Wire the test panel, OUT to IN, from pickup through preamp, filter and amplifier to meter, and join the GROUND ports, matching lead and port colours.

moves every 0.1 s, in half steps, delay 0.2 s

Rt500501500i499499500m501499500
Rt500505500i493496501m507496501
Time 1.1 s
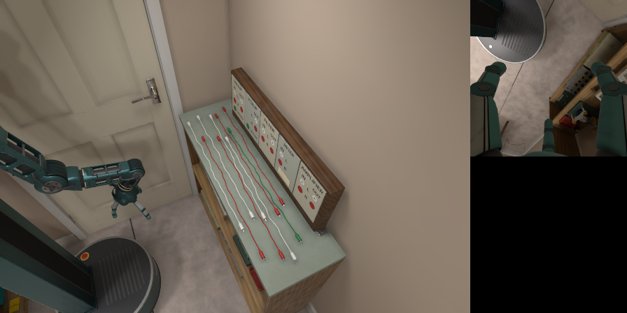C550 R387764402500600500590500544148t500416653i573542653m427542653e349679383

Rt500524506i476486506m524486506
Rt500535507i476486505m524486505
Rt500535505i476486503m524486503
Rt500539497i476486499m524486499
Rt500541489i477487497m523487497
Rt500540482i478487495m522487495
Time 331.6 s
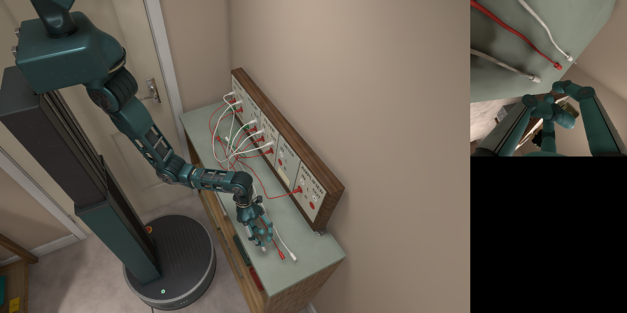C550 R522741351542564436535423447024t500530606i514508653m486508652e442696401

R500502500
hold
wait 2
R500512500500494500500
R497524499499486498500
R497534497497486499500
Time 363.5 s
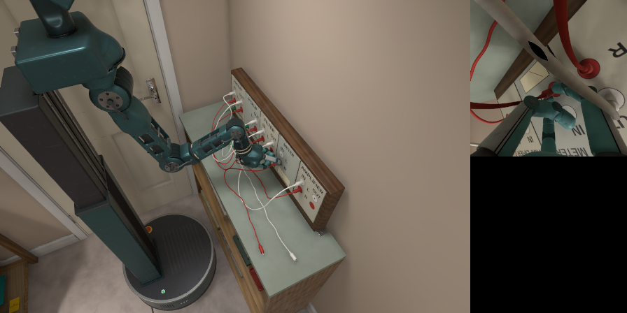C550 R538718422581558509547426547027t500530605i515509649m483510651e440697415

Rt500500501i499499503m503498502
Ri497498503m505497502
Ri496498502
Rt500500501i496498502
Ri498499501
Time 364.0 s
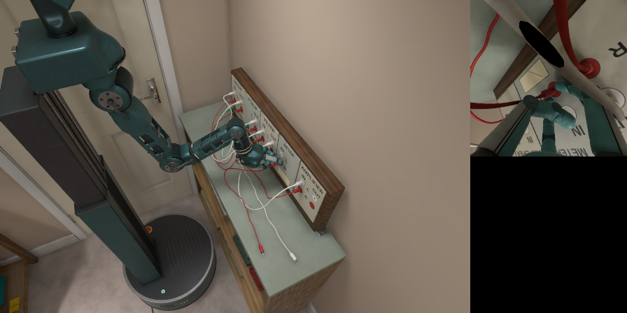C550 R538718422581557510547426547032t500530606i518511652m481511652e440697415

hold
Ri501501499
R499500498i502501499
R489502494498498501500
R475502487497496503500
R468502484498496505500
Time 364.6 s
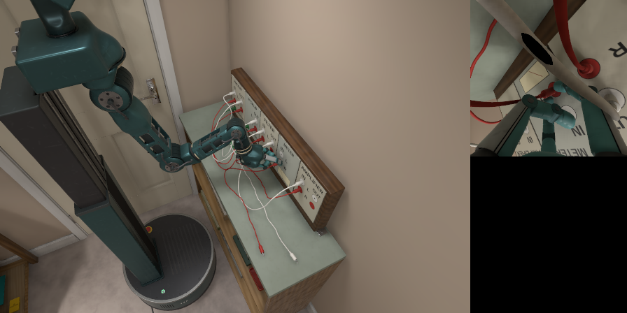C550 R538718422581558510547426548029t500530607i517510652m483510652e439697415

R471502485498496505500
R482502490
hold
R500500500
hold
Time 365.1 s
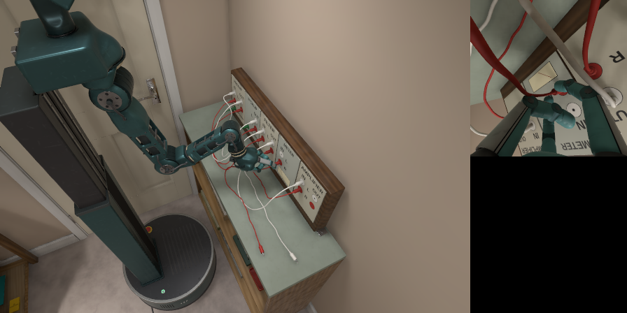C550 R532719419579560511548428550030t500530607i517510652m483510652e435698414

hold
Ri488493499m512493498
hold
Ri489493498m511493498
Ri492495497m508495498
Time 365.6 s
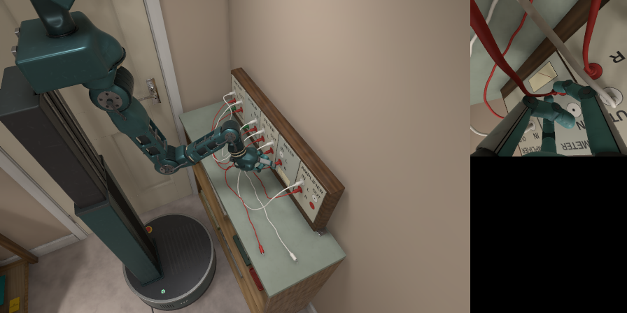C550 R532719419579560511548428550019t500530607i510506652m490506652e435698414

Ri488493494m512493495
Ri483490490m516491491
Rt500500499i481489487m518489488
Rt500500498i480489486m520489486
hold
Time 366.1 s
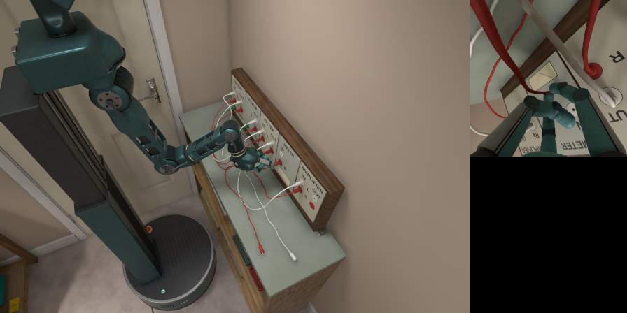C550 R532719419579560511548428550016t500530607i509505653m492505653e435698414

hold
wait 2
R505498502
R511496506
R517496508
R522496510
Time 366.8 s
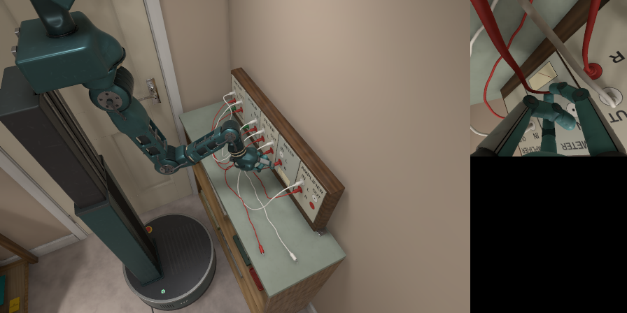C550 R532719419579561511548428550015t500530605i508505653m492504652e435698414

R528498514i492496495m507496495
R531498515i489494493m510494493
R529498511i486492490m513493491
R524496509i482490489m516490490
R518498505t500500501i483490490m517490490
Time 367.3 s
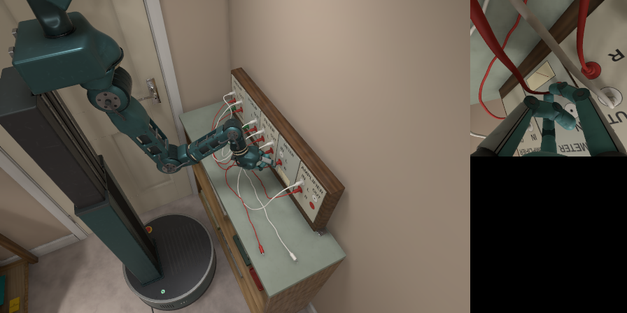C550 R534719420578561510549429550016t500530605i508505651m492505651e438697414

R510498502i484491491m516491491
R504498500
R502500499
R502500499
Rt500500501i492495497m507496497
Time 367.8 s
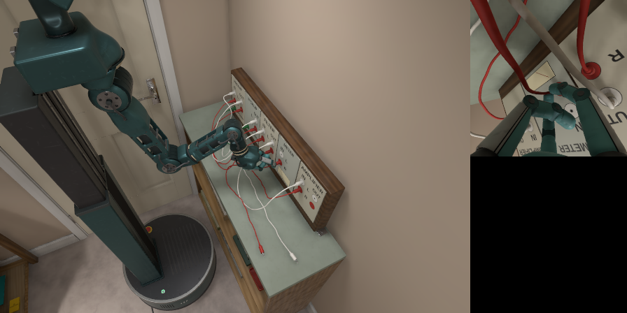C550 R534718420579561511548429550016t500530606i508505652m492505651e437698414

Rt500500499i488493494m511494494
Ri484491491m514492492
Ri495497495m504498496
Ri501501497m498501497
Rt500500501i508504499m492505499
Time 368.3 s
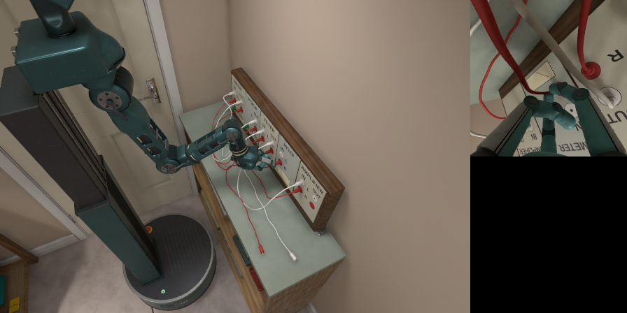C550 R533718420579561511548428550016t500530605i509505652m492505652e437698414

Ri510506499m490506499
Rt500500501i512507501m492505501
Rt500500501i511506504m499500502
Ri500500503m503498502
Ri494497501
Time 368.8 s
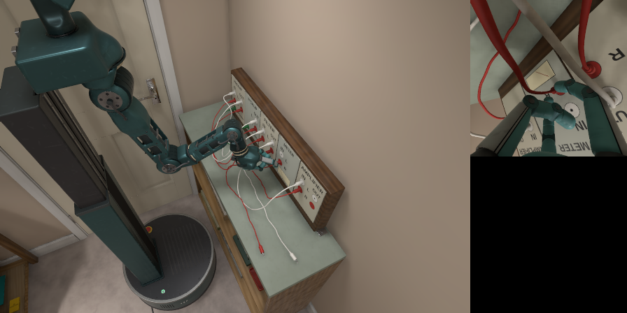C550 R534718420579560511548428550032t500530606i519511651m482510651e437698414

Ri492496499
Ri495497499
hold
hold
hold
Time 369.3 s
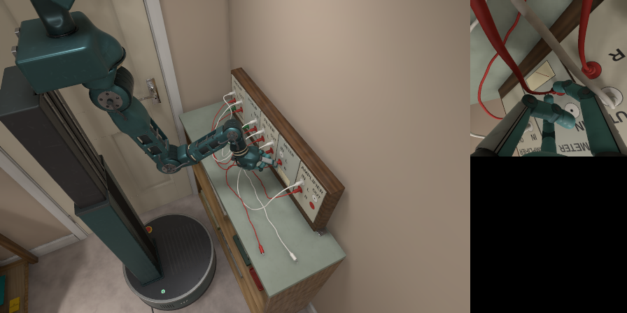C550 R534718420579560511548428550025t500530607i515508652m486508652e437698414

R487484499
R473466494
R457452473502506495500
R449450444504514489500
R441454413507524486500
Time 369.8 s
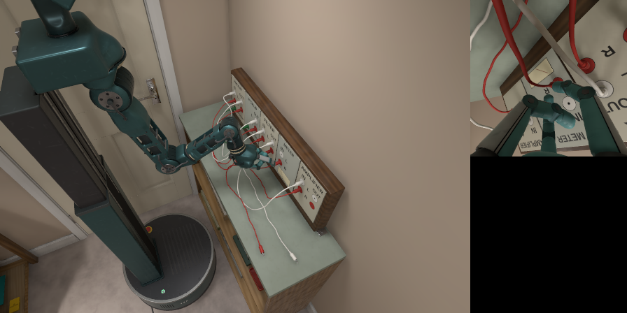C550 R530714419579560511548428550025t500530607i514508652m486508652e436698414

R443460392507530486500
R448464381507536486500
R460468378507538486500
R485476373509544487500
R512486372512548492500
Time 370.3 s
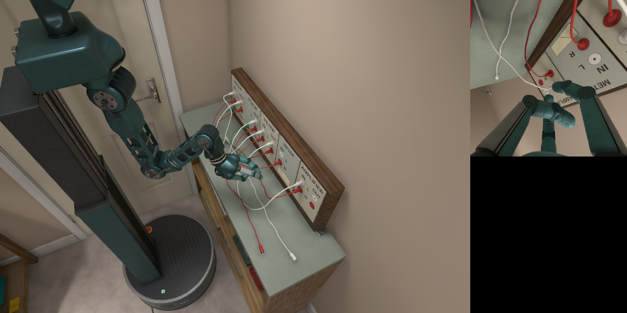C550 R516702390587549491549419531025t500530607i514508652m486508652e423700409

R538502375516554497500
R552522382521556502500
R556548391526558508500
R553568399530558513500
R547586411527558512500
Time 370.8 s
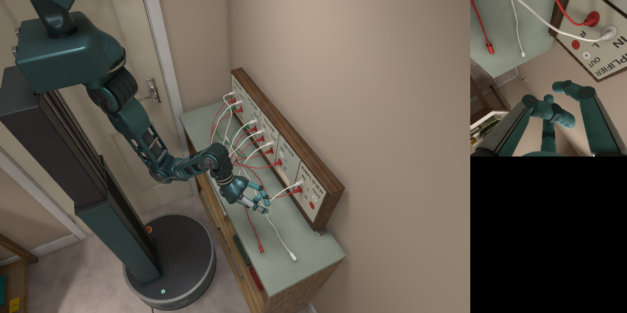C550 R524705358576552461554416494025t500530607i514508652m486508652e439697401

R543600421523556507500
R543610439517552499500
R546612457513548494500
R556596488506534495500
R567572512503518497500
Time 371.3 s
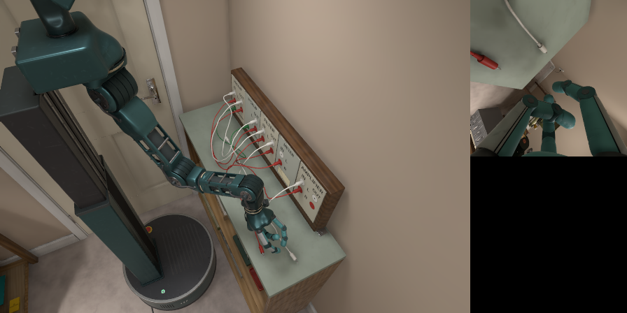C550 R534728339552564443546423456025t500530607i514508652m486508652e452690393

R561546523501506497500
R546526523
R524512515
hold
R501500502
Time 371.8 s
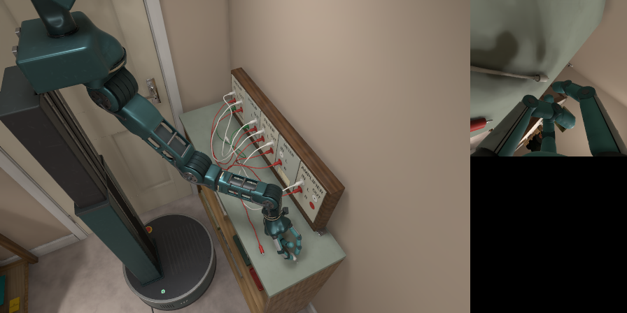C550 R547742341545564438538423449025t500530607i514508652m486508652e467681391

hold
hold
R502518504501504502500
R502534504503508501500
R502538504503508501500
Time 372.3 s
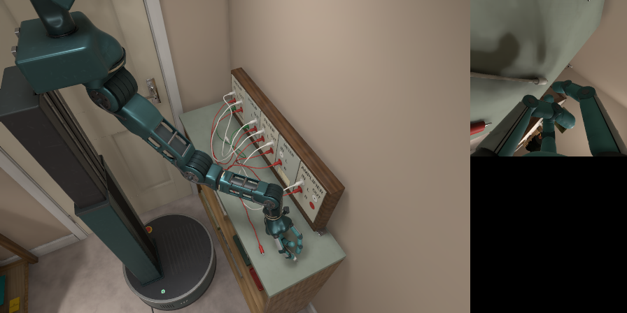C550 R547743342545564438538423448025t500530607i514508652m486508652e467680391

R501534502500506500500
R501526502
R501520502
Ri500500501m501499500
R496518502i501500502m502499500
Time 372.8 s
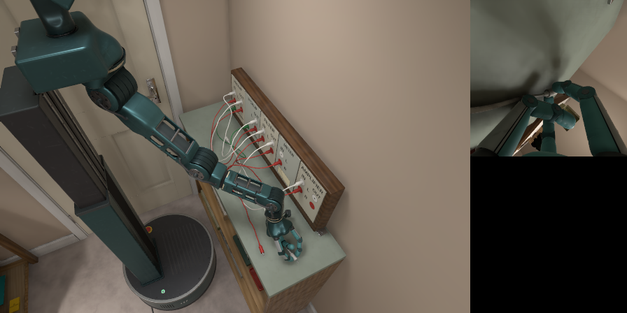C550 R548749342543564436535423447025t500530606i514508652m485508652e471676391

Ri501501503m503498501
hold
Ri491495499m511494498
Ri480489487m520489487
hold
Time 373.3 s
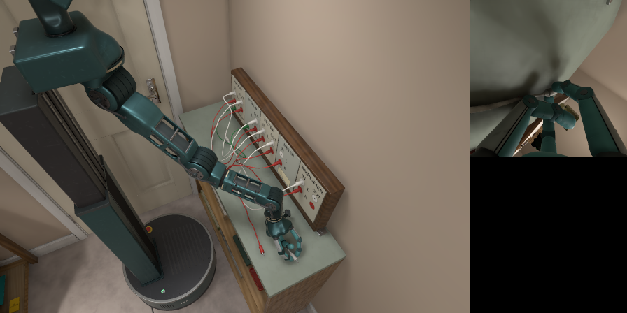C550 R548749342543563435534422447024t500530606i513508653m486508654e472676391

Rm518489487
hold
hold
hold
hold
hold
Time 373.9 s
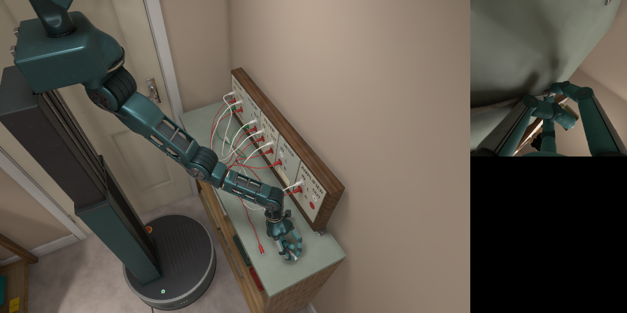C550 R549749342543563435534422448021t500530607i511506651m488507652e472676391

Rt500500499
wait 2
R494516501
R494510501
R494506501
R494500501
R495490502
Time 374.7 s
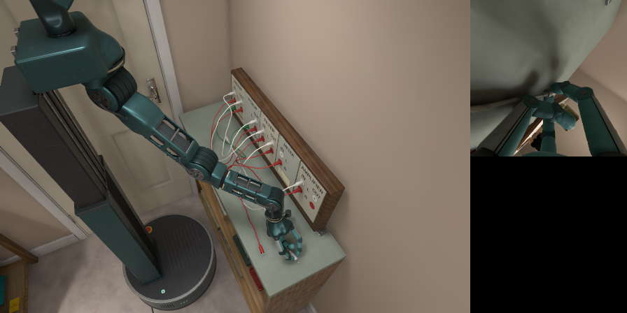C550 R548749342543563436535423447021t500530605i511506651m488507652e472676391

R495482502
R498482501
hold
hold
hold
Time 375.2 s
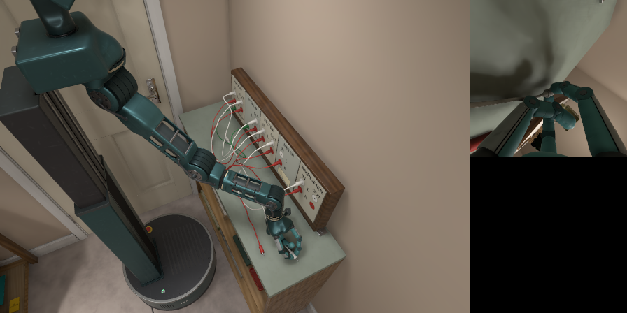C550 R548747342542564436536424446021t500530606i511506651m488507652e470678391

R501482493497500497500
R501460487492498493500
R501434478486496489500
R502414471481496487500
R506398460477496484500
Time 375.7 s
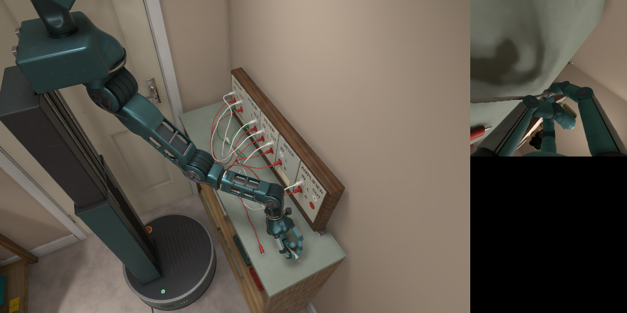C550 R548739340546559434533419451021t500530606i511506651m488507652e466681392

R508392455477494482500
R511386447474494481500
R511384442475494483500
R514382439477494482500
R516380438476492480500
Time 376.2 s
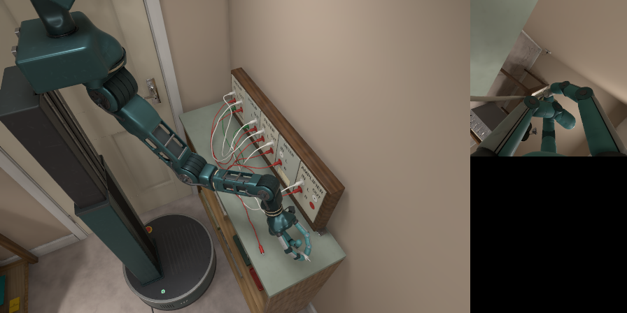C550 R550713329556539427523408468021t500530606i511506651m488507652e462684391

R516380438476494480500
R513380441477494482500
R514376448477494482500
R512374453477494482500
R512372459478494481500
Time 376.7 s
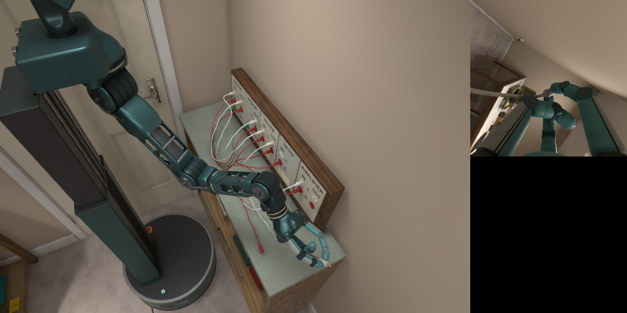C550 R554682313565514425509401489021t500530606i511506651m488507652e464680385

R511368466478496481500
R508368474481496482500
R506366480481496482500
R506370484482498484500
R506376489482498484500
